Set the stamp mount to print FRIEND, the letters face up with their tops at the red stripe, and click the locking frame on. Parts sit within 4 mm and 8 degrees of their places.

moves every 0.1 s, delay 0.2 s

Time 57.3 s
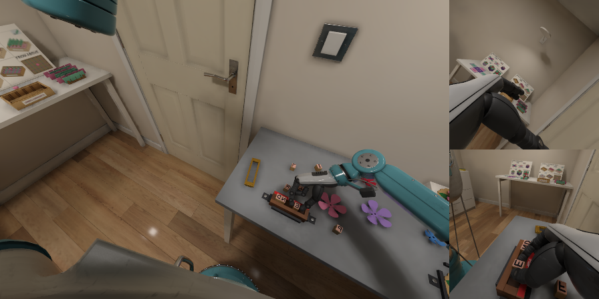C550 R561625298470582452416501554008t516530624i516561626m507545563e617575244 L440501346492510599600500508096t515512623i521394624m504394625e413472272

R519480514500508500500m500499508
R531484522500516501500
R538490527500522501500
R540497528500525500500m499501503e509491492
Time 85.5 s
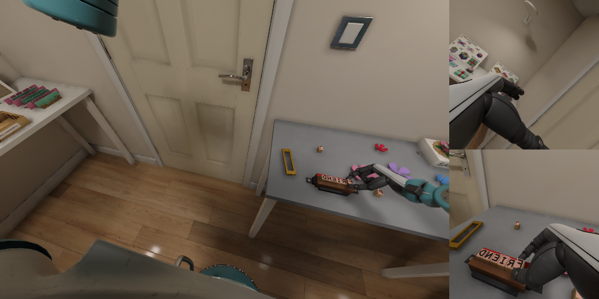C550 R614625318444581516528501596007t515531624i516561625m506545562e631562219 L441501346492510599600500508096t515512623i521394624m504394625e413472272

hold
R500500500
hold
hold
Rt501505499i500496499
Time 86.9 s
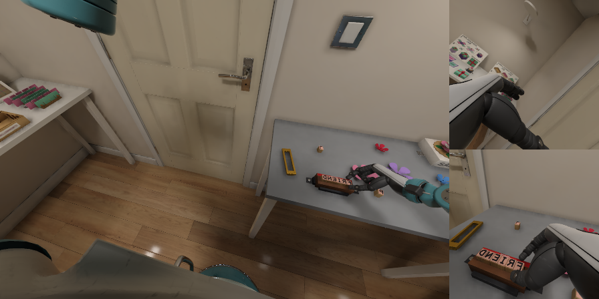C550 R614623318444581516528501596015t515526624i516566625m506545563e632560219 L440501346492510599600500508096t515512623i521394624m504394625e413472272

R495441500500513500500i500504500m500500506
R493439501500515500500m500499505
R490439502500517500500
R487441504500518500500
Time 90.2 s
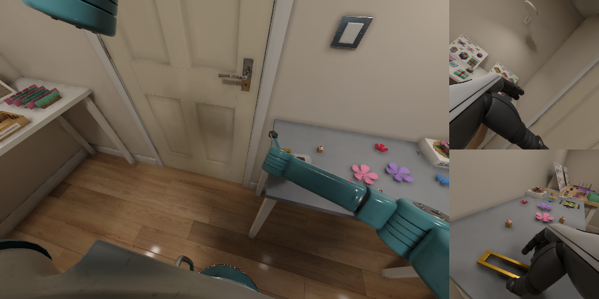C550 R568626340505584554600500492033t515514624i515580626m506543574e591577267 L441501346492510599600500508096t515512623i521394624m504394625e413472272

R503512510
R501508506
hold
hold
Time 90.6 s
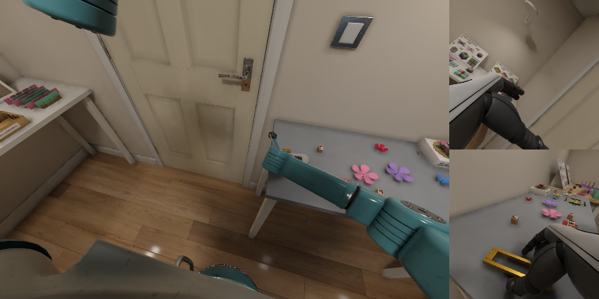C550 R569632346504584554600500492033t515514624i515580626m506543574e587579268 L441501346492510599600500508096t515512623i521394624m504394625e413472272

R500500500
hold
Rt500503500i500497500
Rt500505500i500495500
Rt500505500i500495500
Rt500504500i500495500
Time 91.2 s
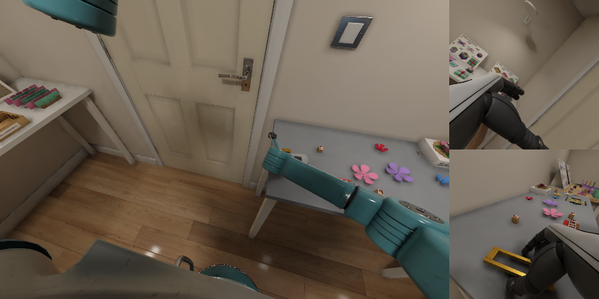C550 R569633346504584555600500492031t515515624i515579626m506543574e587579268 L441501346492510599600500508096t515512623i521394624m504394625e413472272

Rt500504500i500495500
Ri500495500
Rt500503500i500495500
Rt500504500i500494500
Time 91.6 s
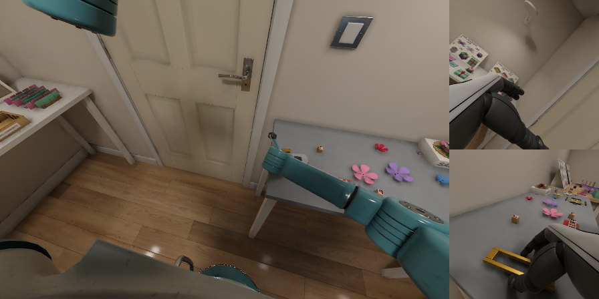C550 R569633346504584555600500492023t515520624i515573626m506543574e587579268 L441501346492510599600500508096t515512623i521394624m504394625e413472272

Ri500497500
Ri500495499
Rt501512498i502488497m500500497
Rt502519495i503480494
R500498500t502521495i503480494m500500497
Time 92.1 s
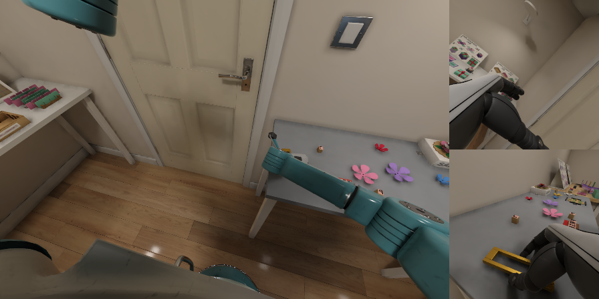C550 R569633346504584555600500492020t515521624i515569626m506543574e587579268 L441501346492510599600500508096t515512623i521394624m504394625e413472272

R500488500500499500500t501522494i502479493m500500497
R500475500500497500500m500500497e513488503
R502460500500493500500t502521494m500500497e522482502
R503448499500490500500m500500497e528478500
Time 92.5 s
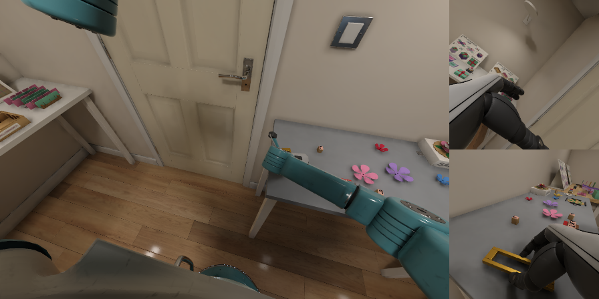C550 R569631346504584555600500493018t515523624i516568625m507543571e588578268 L441501346492510599600500508096t515512623i521394624m504394625e413472272

R504441498500487500500e531474497
R505439497500485500500m500500497e532472495
R508439496500483500500e532470492
R510440495500482500500e532469489
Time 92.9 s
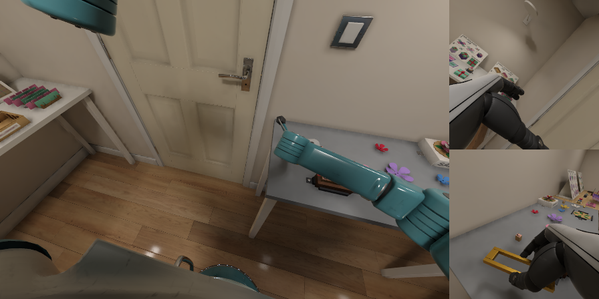C550 R570610345496584555600500507017t515523624i515568625m507543567e599569268 L440501346492510599600500508096t515512623i521394624m504394625e413472272

R512441493500481500500m500501498e532469484
R515442490500481500500e532470479
R521445486500480500500e533471472
R527451482499480500500e535474463
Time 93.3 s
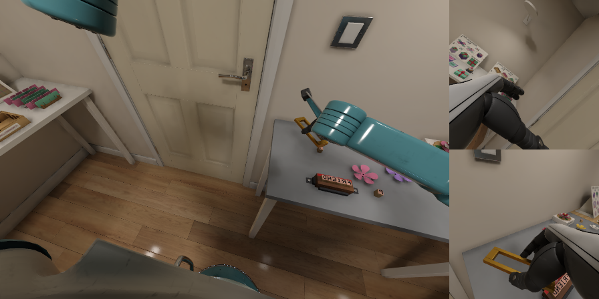C550 R573587344484584553596500529017t515523624i515568625m507543565e613556263 L440501346492510599600500508096t515512623i521394624m504394625e413472272

R536467475499479500500e535481449
R541486471500479500500e533488437
R540513472501480500500
R535536476500480500500
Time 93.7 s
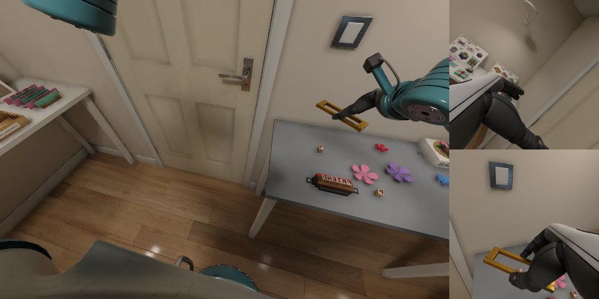C550 R582565336470584545583500556018t515523624i515568625m507544563e627545247 L440501346492510599600500508096t515512623i521394624m504394625e413472272

R527550482500480500500
R520556487500481500500
R514559492500482500500
R511560495500483500500
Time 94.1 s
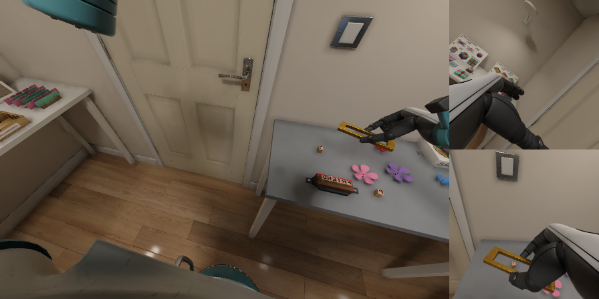C550 R599576324456584533559500581018t515523624i515568625m507544563e635545222 L440501346492510599600500508096t515512623i521394624m504394625e413472272

R508560497500485500500
R505559498500486500500
R502550499501489499500e496513511
R501538499501493499500e496512510
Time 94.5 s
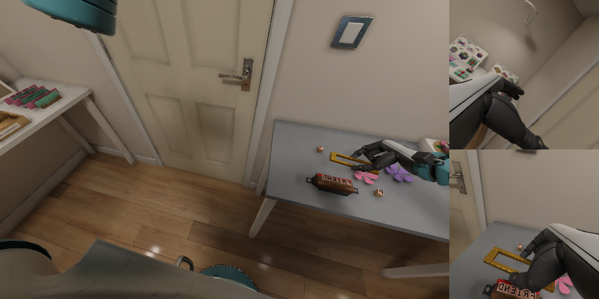C550 R604602321449584520538500593018t515523624i515568625m507544563e635550218 L440501346492510599600500508096t515512623i521394624m504394625e413472272

R501523500500496500500
R500514500t501521494m500501499
R500506500
hold
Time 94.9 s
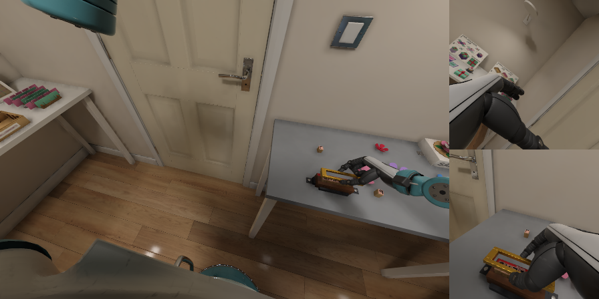C550 R604618320447584515527500596018t515523624i515568625m507544563e633556222 L440501346492510599600500508096t515512623i521394624m504394625e413472272

hold
hold
R500501501
R500503501
R500505501501500500500
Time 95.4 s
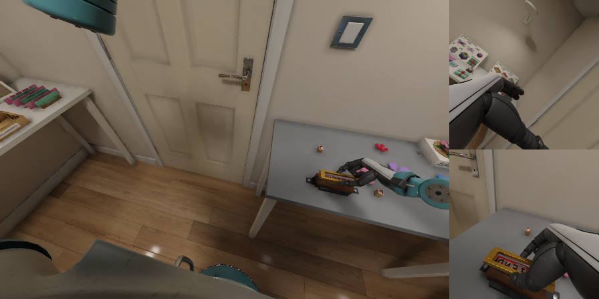C550 R604620320447584514526500597018t515523624i515568625m507545562e633556222 L440501346492510599600500508096t515512623i521394624m504394625e413472272

R500506501
R500506500
R500505500
R500505500
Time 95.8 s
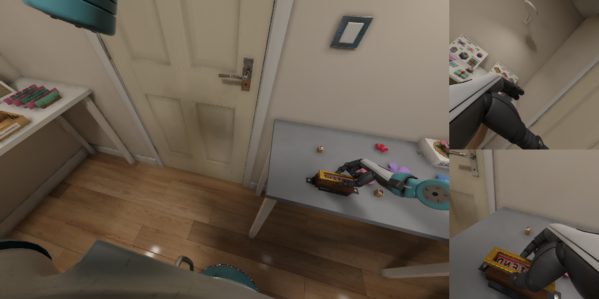C550 R604622320447583515526499597018t515523624i515568625m507545562e632557222 L440501346492510599600500508096t515512623i521394624m504394625e413472272

R500505500
R500506500
R500506500
R500504500
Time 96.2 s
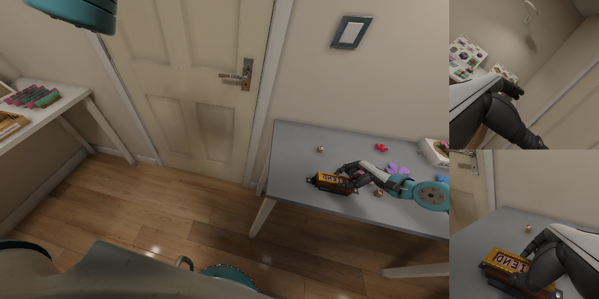C550 R604624320447583515526499597018t515523624i515568625m507545562e632559223 L440501346492510599600500508096t515512623i521394624m504394625e413472272

hold
hold
Rt501516496i503484495
Rt500505499i501494499
Rt500499500i500501500
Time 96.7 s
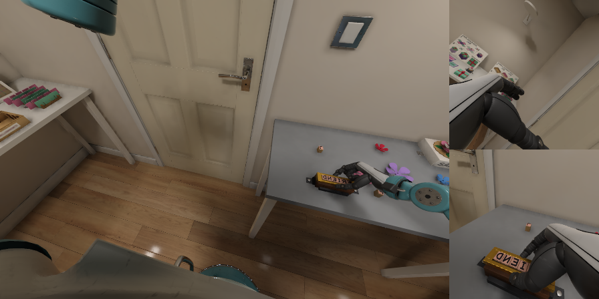C550 R604626320447583515526499597018t515523624i515568625m507545562e632559223 L440501346492510599600500508096t515512623i521394624m504394625e413472272

Rt500499500i499501500
Rt500499500i499502500
R500499500t500498500i500502500
R500497500t500495500i500507500m500499502
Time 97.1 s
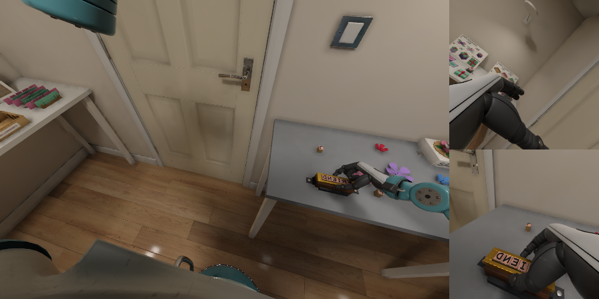C550 R604626320447583515526499597021t514521624i515570625m507545562e632559223 L440501346492510599600500508096t515512623i521394624m504394625e413472272

R500495500500500499500t501491500i501510500m500499506
R499495500499500495500t501494500
R498496500497500490500i501504500m500500506
R498496500496500487500i500501500m500500506
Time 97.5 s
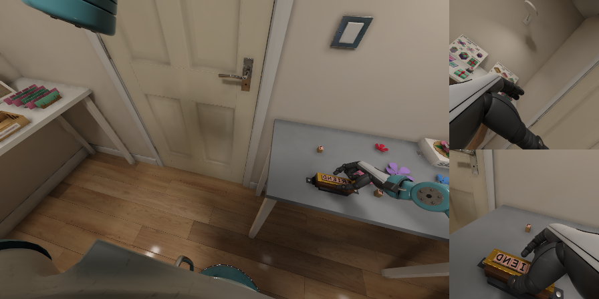C550 R604625320447584515526499597029t515516624i515576626m507544565e632559223 L440501346492510599600500508096t515512623i521394624m504394625e413472272

R498496500496500486500
R498497501496501487500m500500504
R499497501497501488500
R499498501497500491500
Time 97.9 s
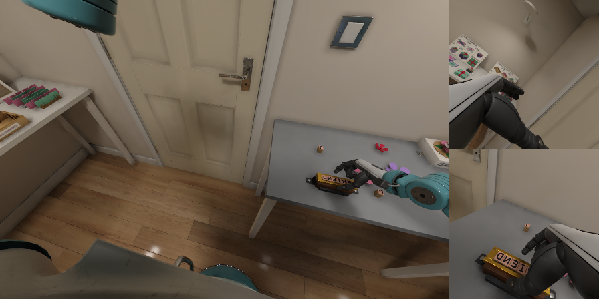C550 R604624320463592511526499597034t515513624i515580626m507544572e632557224 L440501346492510599600500508096t515512623i521394624m504394625e413472272

R499498501498500494500
R500499500499500497500
R500500500
hold
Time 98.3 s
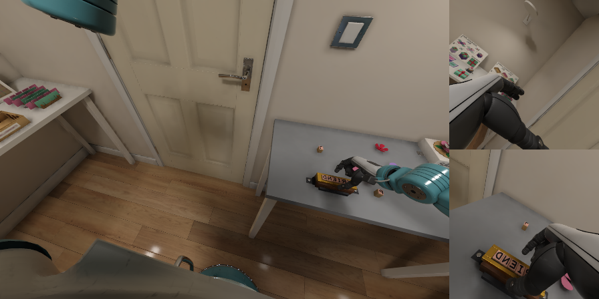C550 R604623320476597507526500596034t515513624i515580626m507544574e632557226 L440501346492510599600500508096t515512623i521394624m504394625e413472272

hold
Rt500503500i500497500
Rt500509500i500492500
Rt500512500i500488500
Rt500511500i500489500
Rt500502500i500496499
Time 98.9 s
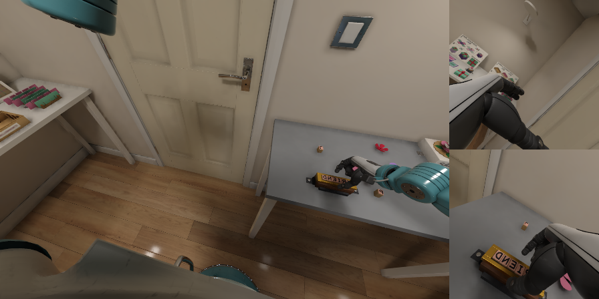C550 R604623320476597507526500596030t515516624i515577626m507544574e632557227 L440501346492510599600500508096t515512623i521394624m504394625e413472272

Rt500508498i501490497m500500498
Rt500502500i500498500m499500500
Rt500502500i500497500
Rt500508498i501492498m500500498
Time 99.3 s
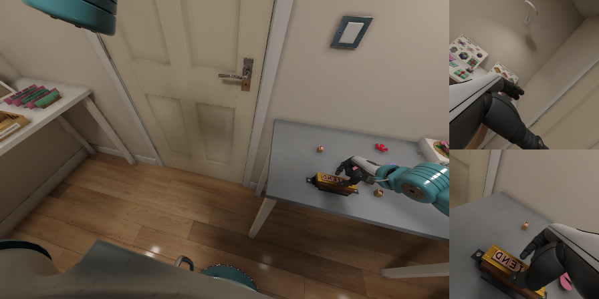C550 R604623320476597507526500596015t515525624i515566624m507544574e632557227 L440501346492510599600500508096t515512623i521394624m504394625e413472272

Rt500499500i500501500m500500501
Rt500506499i500496499m500500499
R500502500t500496502i499506502m500500502
R500504500
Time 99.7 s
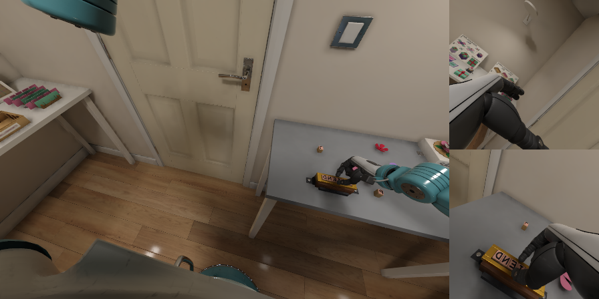C550 R604623320476597507526500596006t515531623i516560624m506544573e632557227 L440501346492510599600500508096t515512623i521394624m504394625e413472272

R500505500
R500505500
R500506499
R500509499
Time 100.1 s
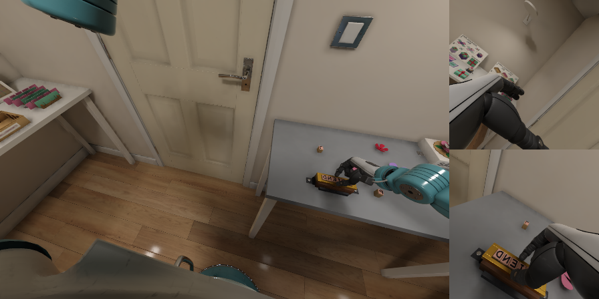C550 R604624320476597507526500596011t515528625i515565625m506544575e631558227 L440501346492510599600500508096t515512623i521394624m504394625e413472272

R500510500t499499500
R500512499i500501500
R500513499t499499500
R500514499
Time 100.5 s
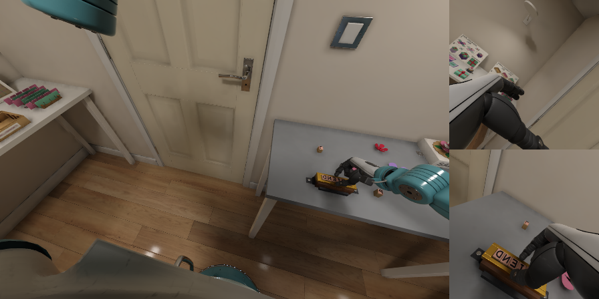C550 R604624321476597507526499596012t516528624i515566625m506544575e632558227 L440501346492510599600500508096t515512623i521394624m504394625e413472272

R500514499t498498500
R499515499i499501500
Rt499501500i500498499m500500499
Rt500507499i501492498m500500497
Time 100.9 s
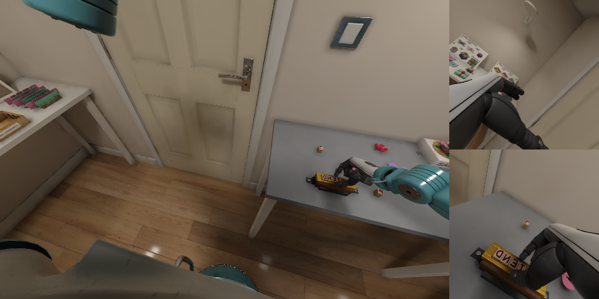C550 R604625321476597507526499596012t516527623i516566625m506544575e632559228 L441501346492510599600500508096t515512623i521394624m504394625e413472272

Rt500514497i502486496
Rt501519495i503482494m500500497
R500514498m500500498
R500511498t500511498i501491497
R499507498t499496501i500506501m500500502
R499503499t498485501i499517501e501497500
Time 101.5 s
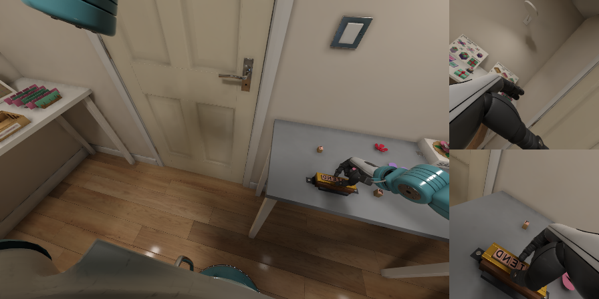C550 R604625321476597507526499596010t517528623i516563624m506544571e632559228 L441501346492510599600500508096t515512623i521394624m504394625e413472272

R499499499t498482501i499519501
R500497499t499481501i499517500m500500502
R500494500t500492500i500506500
R500494500t500499500i500501500
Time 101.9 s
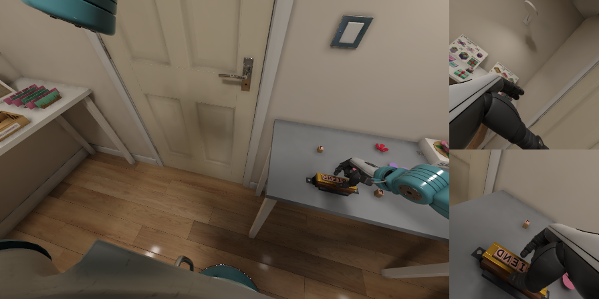C550 R604625320476597506526500596027t515518624i515577626m506544573e632557227 L440501346492510599600500508096t515512623i521394624m504394625e413472272

R500493500t500502500i500498500
R499485500
R496476500500499502500
R488467498502499506500
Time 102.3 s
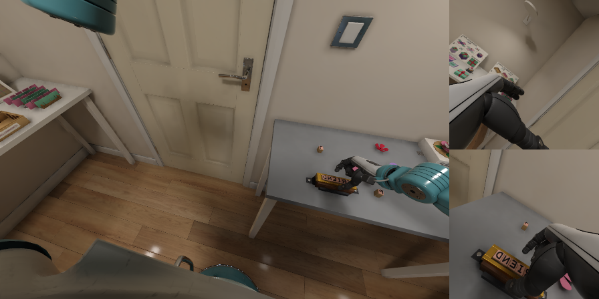C550 R604622320476597507526500596037t515511624i515582625m506544574e632556227 L440501346492510599600500508096t515512623i521394624m504394625e413472272

R479462497503500510500
R472464496503500513500
R466469495503500515500
R464475495504500514500
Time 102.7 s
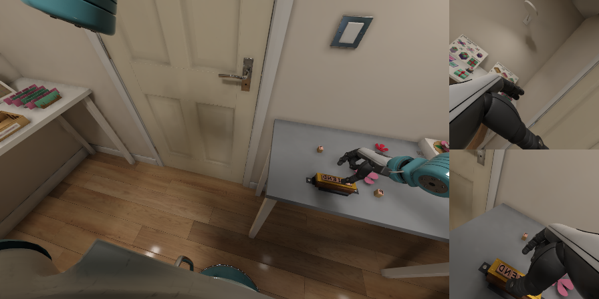C550 R600611320471595509526499597035t515512624i515581625m506544574e634552224 L440501346492510599600500508096t515512623i521394624m504394625e413472272

R464481495503500512500
R471487497502500509500
R480492498501500505500
R489497499
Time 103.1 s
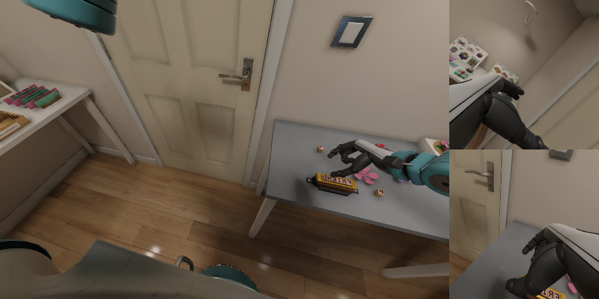C550 R583597318451586514526500596035t515512624i515581625m506544574e634551223 L440501346492510599600500508096t515512623i521394624m504394625e413472272

hold
R500500500500499501500
hold
hold
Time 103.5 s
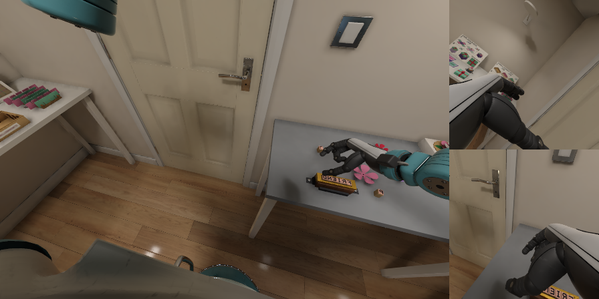C550 R577595317447584515526500596035t515512624i515581625m506544574e634552224 L440501346492510599600500508096t515512623i521394624m504394625e413472272

hold
hold
hold
hold
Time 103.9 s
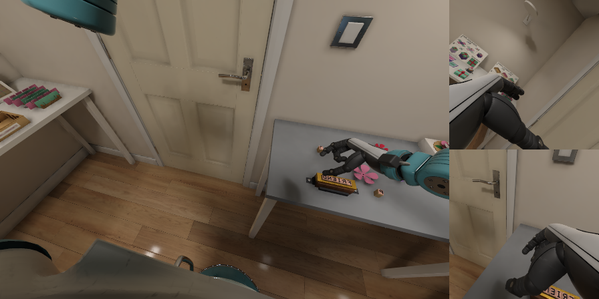C550 R577595317446583514526500597035t515512624i515581625m506544574e634552223 L440501346492510599600500508096t515512623i521394624m504394625e413472272

hold
hold
hold
hold
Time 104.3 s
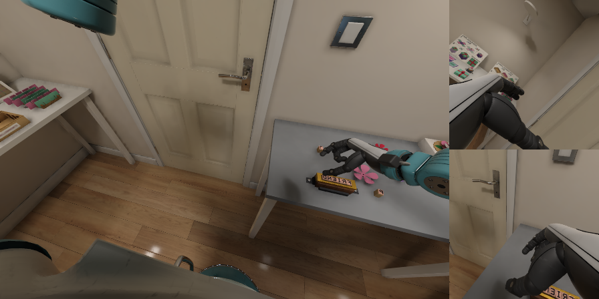C550 R577595317447583514526500597035t515512624i515581625m506544574e634552223 L440501346492510599600500508096t515512623i521394624m504394625e413472272

hold
hold
hold
hold
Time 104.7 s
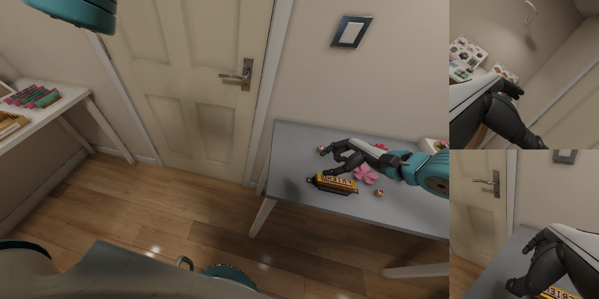C550 R577595317447583514526500597035t515512624i515581625m506544574e634552223 L440501346492510599600500508096t515512623i521394624m504394625e413472272

done
